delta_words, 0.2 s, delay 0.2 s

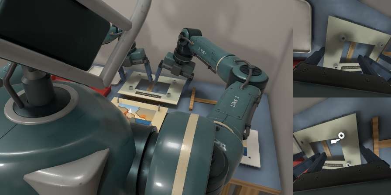R 99 501 809, -26 96 9, 92 27 -29, 103. L -28 501 850, 27 96 -9, 92 -28 -29, 102. Base. Camera 546, 1 57 82, 100 -2 0

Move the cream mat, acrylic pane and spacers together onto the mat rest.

R left 5 down 13 away 1 tipleft 1 close 1 L right 5 down 14 near 3 tipright 1 close 1
